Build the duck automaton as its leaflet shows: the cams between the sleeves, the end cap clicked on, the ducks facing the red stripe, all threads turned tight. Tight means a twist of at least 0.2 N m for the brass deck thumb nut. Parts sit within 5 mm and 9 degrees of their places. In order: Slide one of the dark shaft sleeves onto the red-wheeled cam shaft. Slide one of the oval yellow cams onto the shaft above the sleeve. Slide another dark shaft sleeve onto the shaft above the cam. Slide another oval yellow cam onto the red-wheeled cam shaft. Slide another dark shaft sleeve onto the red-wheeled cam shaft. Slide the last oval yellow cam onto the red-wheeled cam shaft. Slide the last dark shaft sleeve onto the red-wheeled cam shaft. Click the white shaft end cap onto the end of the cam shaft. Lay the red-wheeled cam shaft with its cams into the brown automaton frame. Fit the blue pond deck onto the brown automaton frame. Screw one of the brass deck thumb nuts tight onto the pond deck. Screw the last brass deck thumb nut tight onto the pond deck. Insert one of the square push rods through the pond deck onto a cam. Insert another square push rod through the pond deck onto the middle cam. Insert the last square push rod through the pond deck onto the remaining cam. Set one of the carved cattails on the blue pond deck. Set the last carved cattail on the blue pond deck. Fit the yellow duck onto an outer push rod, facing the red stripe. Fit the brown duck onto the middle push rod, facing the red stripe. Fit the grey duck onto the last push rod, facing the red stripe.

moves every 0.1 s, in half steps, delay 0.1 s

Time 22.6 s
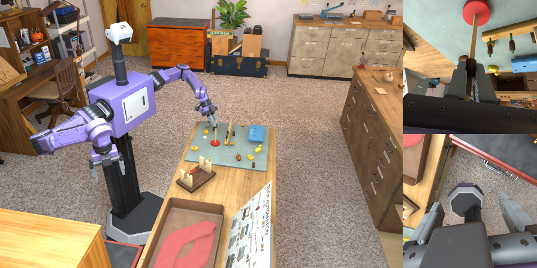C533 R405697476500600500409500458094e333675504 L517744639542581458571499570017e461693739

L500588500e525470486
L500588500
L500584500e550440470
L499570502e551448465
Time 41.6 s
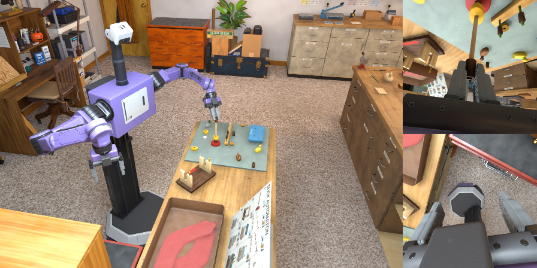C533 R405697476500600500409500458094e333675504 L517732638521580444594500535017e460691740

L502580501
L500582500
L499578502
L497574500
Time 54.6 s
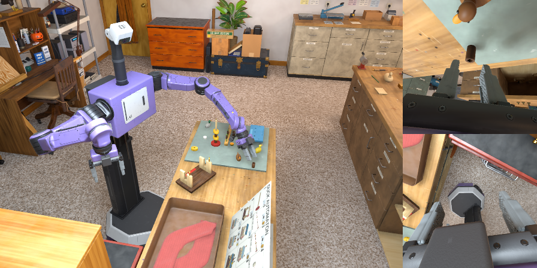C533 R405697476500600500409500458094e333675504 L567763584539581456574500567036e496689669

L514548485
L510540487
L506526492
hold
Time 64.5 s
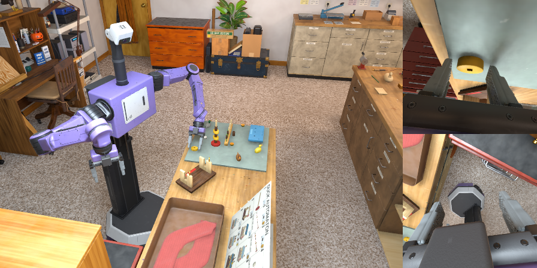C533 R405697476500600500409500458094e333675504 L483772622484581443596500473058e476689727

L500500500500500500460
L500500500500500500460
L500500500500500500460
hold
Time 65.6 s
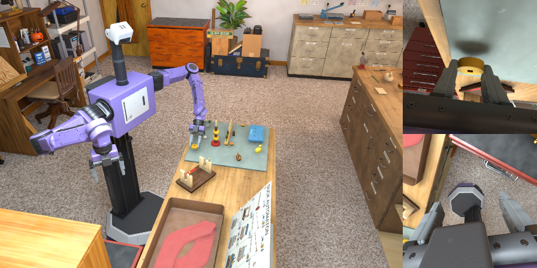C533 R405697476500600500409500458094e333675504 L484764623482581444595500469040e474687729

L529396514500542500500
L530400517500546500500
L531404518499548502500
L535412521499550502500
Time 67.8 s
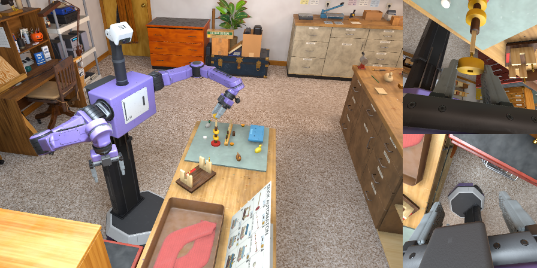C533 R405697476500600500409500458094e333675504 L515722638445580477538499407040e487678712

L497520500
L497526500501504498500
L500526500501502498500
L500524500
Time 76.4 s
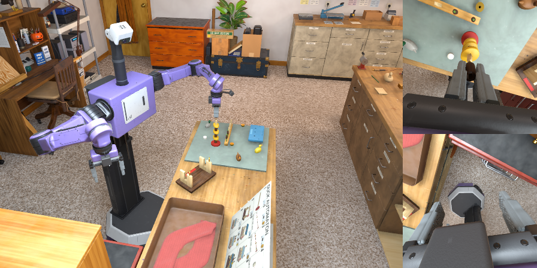C533 R405697476500600500409500458094e333675504 L516723639500600500497500400017e485677716

L500526500e500518503
L500526500e499518504
L500524500e499516504
L502522501e500506500
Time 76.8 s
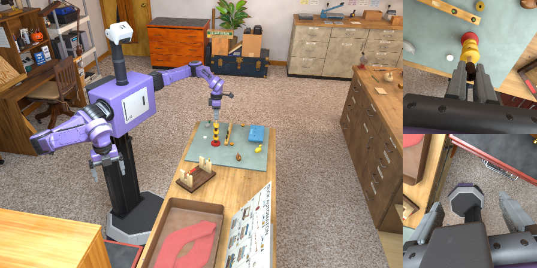C533 R405697476500600500409500458094e333675504 L516727639500600500497500400017e485679716

L500514500
L500508500
hold
hold
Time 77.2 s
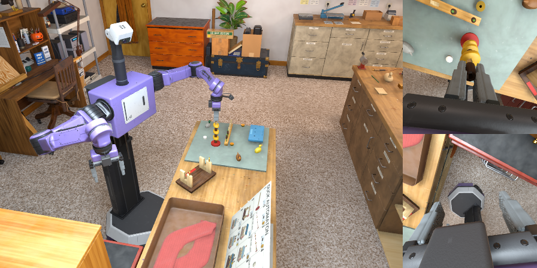C533 R405697476500600500409500458094e333675504 L516729639500600500497500400017e485680716

hold
L499512502
L500526500
L500532500
L500528500
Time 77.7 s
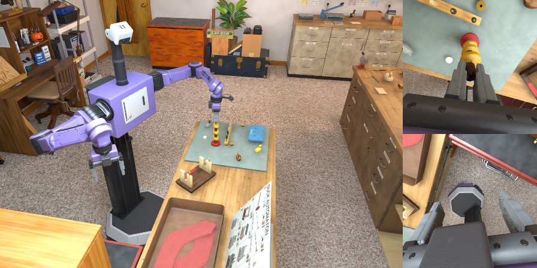C533 R405697476500600500409500458094e333675504 L516732639500600500497500400017e485680717

L500518500
hold
hold
hold
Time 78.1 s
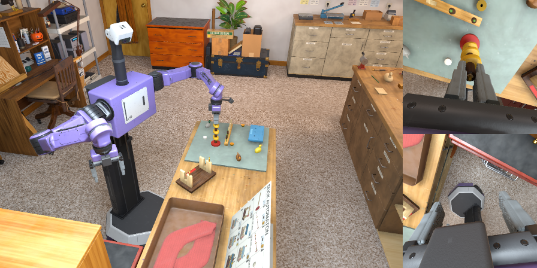C533 R405697476500600500409500458094e333675504 L516735639500600500497500400017e485681717

L500500500500500500515
hold
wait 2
L499496502
L499480502
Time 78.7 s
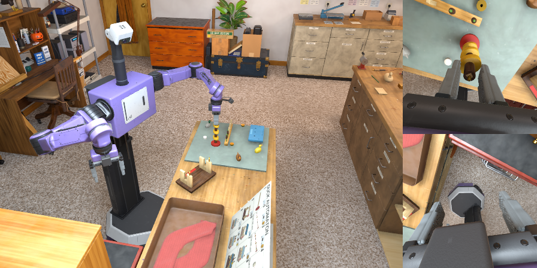C533 R405697476500600500409500458094e333675504 L516735639500600500497500400032e485681717

L499458502500500500509
L496432505
L487424510
L469460529
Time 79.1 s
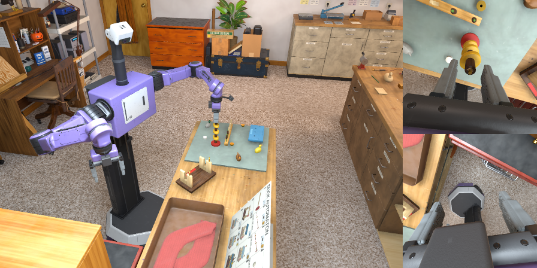C533 R405697476500600500409500458094e333675504 L516727640500600500497500400041e484678717

L450516547500498500500
L441566556
L442592554500496500500
L453606543
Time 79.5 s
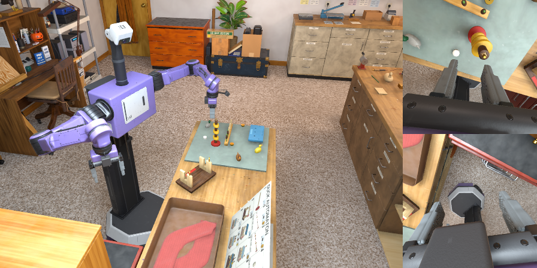C533 R405697476500600500409500458094e333675504 L508730647501600500498500400041e477681726

L463612533
L472616524499498502500
L477614521
L481606519500496500500
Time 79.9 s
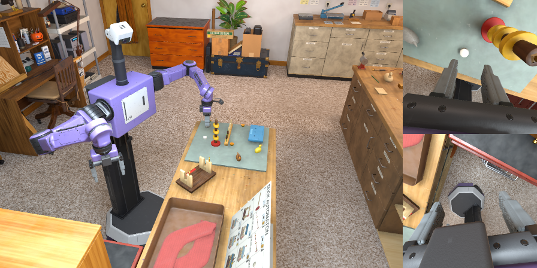C533 R405697476500600500409500458094e333675504 L502749652500600500499500400041e473684731

L485592516
L490574510500498500500
L495556504
L499534502
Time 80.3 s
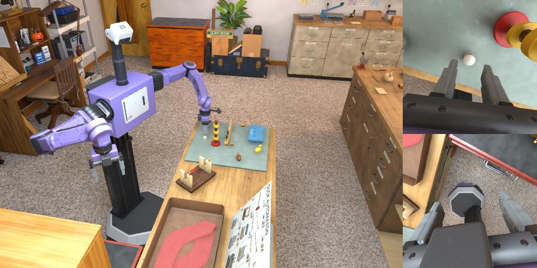C533 R405697476500600500409500458094e333675504 L500764655500600500500500400041e473686731

L500516500
hold
hold
hold
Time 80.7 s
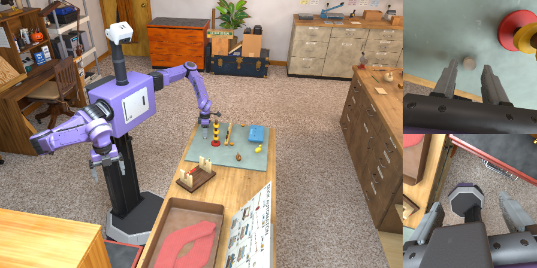C533 R405697476500600500409500458094e333675504 L500767655500600500501500400041e473687730

L497516500
L497532500
L497540500
L500534500e504516491
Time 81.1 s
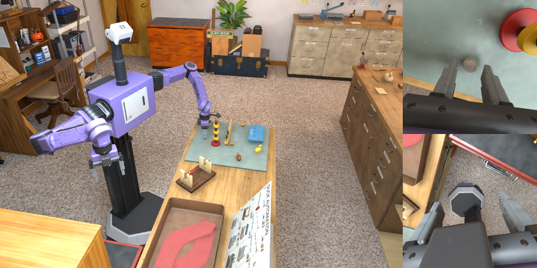C533 R405697476500600500409500458094e333675504 L499771655500600500500500400041e474687729

L500522500e502512497
hold
hold
L500500500500500500460
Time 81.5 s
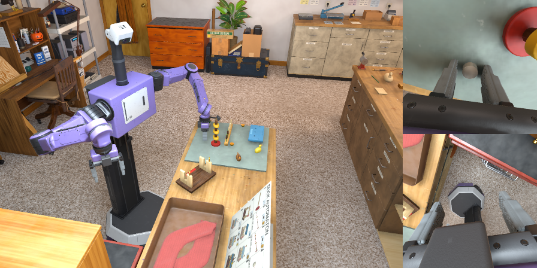C533 R405697476500600500409500458094e333675504 L499774655500600500500500400040e474689729

hold
hold
hold
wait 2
L500482500
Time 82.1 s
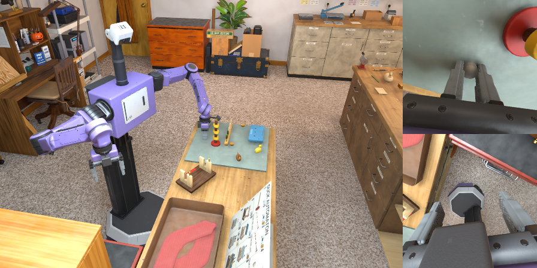C533 R405697476500600500409500458094e333675504 L499774655500600500500500400023e474689729

L501462498
L505436496
L508416493
L512398491
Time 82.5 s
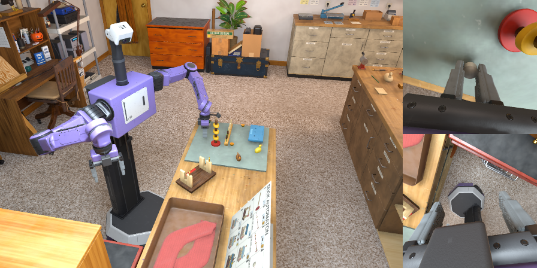C533 R405697476500600500409500458094e333675504 L500765654500600500500500400023e473687730

L511386488500498500500
L514378488
L515376486
L519376481502498501500
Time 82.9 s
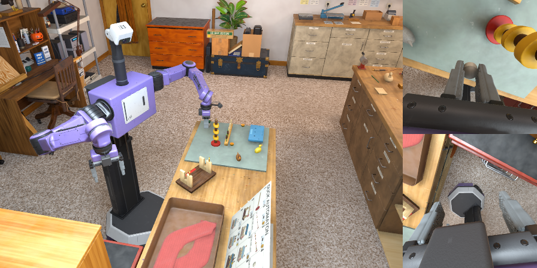C533 R405697476500600500409500458094e333675504 L502745652501600499501499400023e472684731

L525380476
L535394466
L545410459500498500500
L549438454e544482448
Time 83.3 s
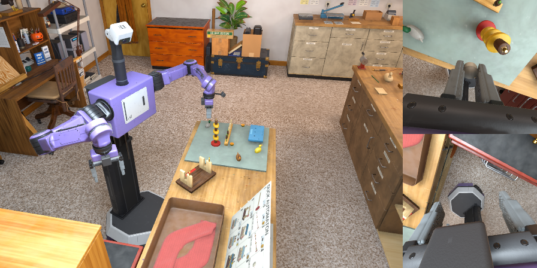C533 R405697476500600500409500458094e333675504 L507727647500600500502500400023e478679725

L548462456e539490451
L541484461
L535494469
L523510479
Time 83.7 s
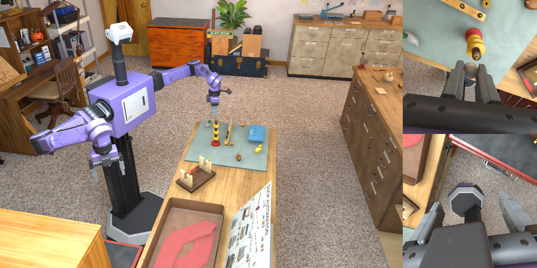C533 R405697476500600500409500458094e333675504 L515722640500600500503500400023e484678718

L510520490
L504520498
hold
hold
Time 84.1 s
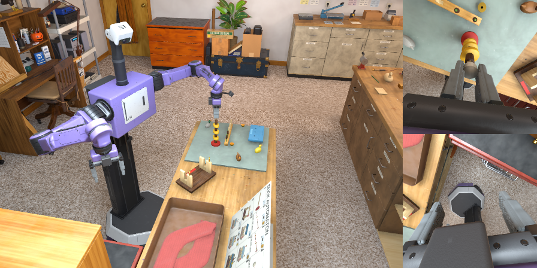C533 R405697476500600500409500458094e333675504 L516724639500600500503500400023e485678716

hold
hold
L498510499500498500500
L498518499
L500524500
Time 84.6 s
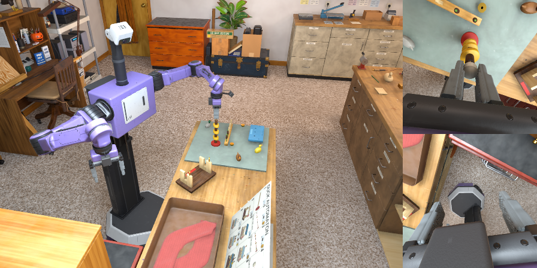C533 R405697476500600500409500458094e333675504 L516726639500600500504500400023e485679716

L500522500
hold
hold
L500502500
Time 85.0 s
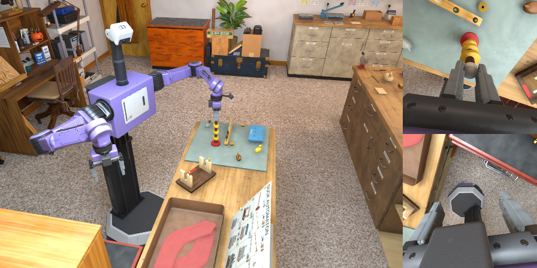C533 R405697476500600500409500458094e333675504 L516728639500600500504500400023e484679717

hold
hold
L500502500500500500515
hold
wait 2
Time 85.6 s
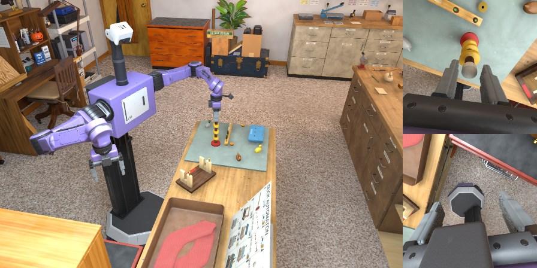C533 R405697476500600500409500458094e333675504 L516729639500600500504500400038e484679717

L499492502
L502482501
L502472501
L503470500
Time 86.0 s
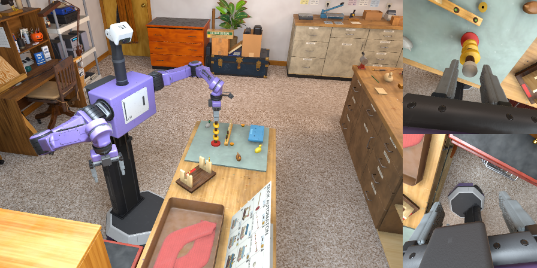C533 R405697476500600500409500458094e333675504 L516726639500600500504500400038e484679717

L500474500
hold
hold
hold
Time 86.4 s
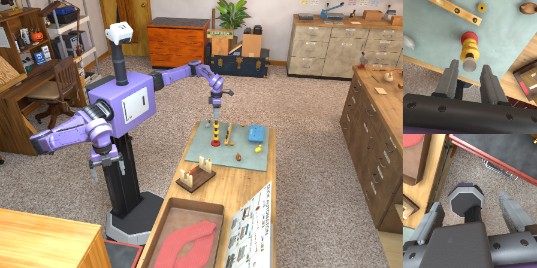C533 R405697476500600500409500458094e333675504 L516723639500600500504500400038e484678716

hold
L500500500500500500463
hold
hold
hold
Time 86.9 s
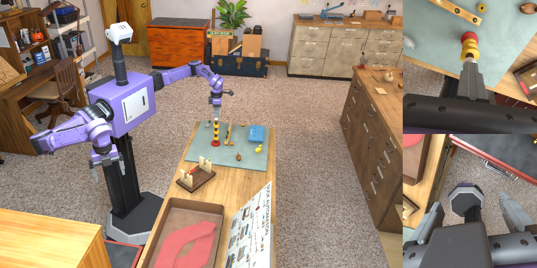C533 R405697476500600500409500458094e333675504 L516723639500600500504500400000e484678716

L500504500
L500512500
L500518500
L500520500
L500520500
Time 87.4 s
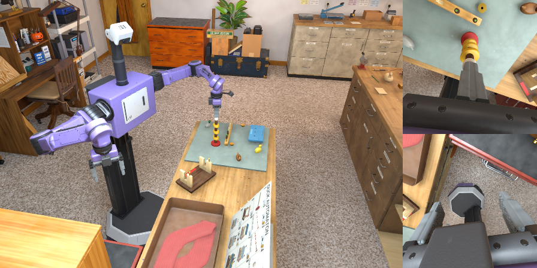C533 R405697476500600500409500458094e333675504 L516725639501600500504500400000e484678716

L500522500
L502528501
L502534501
L503536502
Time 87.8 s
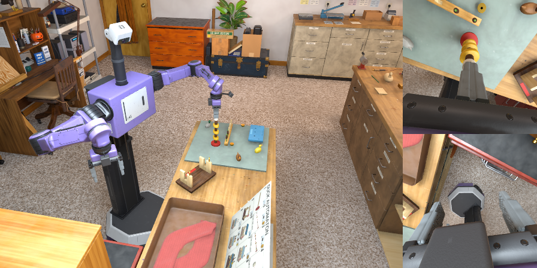C533 R404697476501600500409501458094e333675504 L516725639502600499504499400000e484678717

hold
L503536502
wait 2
L503520502
L503504502
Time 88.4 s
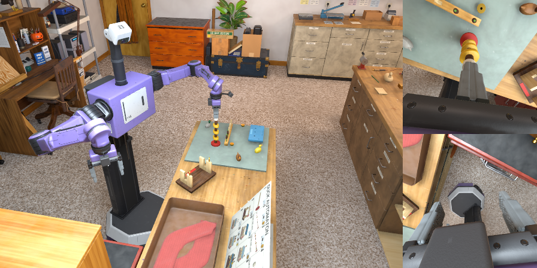C533 R404697476501600500409501458094e333675504 L516725639502600499504499400000e484678717

L503488502
L502476501
L500474500e502500497
Le502502497
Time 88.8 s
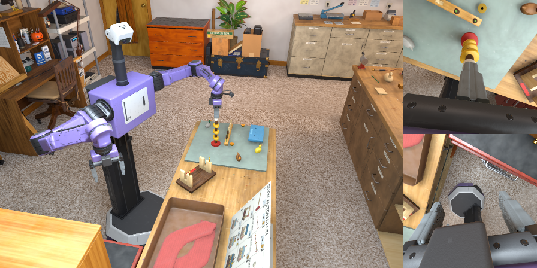C533 R406697476500600500409500458094e333675504 L517724639500600500504500400000e485677716

hold
L500498500
hold
hold
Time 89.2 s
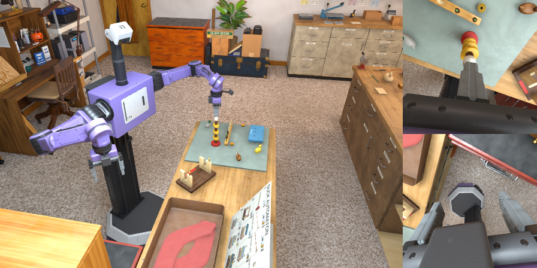C533 R405697476500600500409500458094e333675504 L516722639500600500504500400000e485678716

L500490500
L500478500
L500472500
L500474500
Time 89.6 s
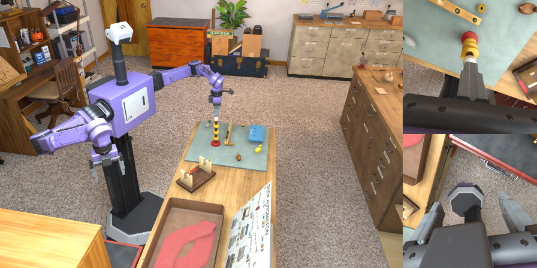C533 R405697476500600500409500458094e333675504 L516720639500600500504500400000e485677716

L500482500
hold
hold
hold
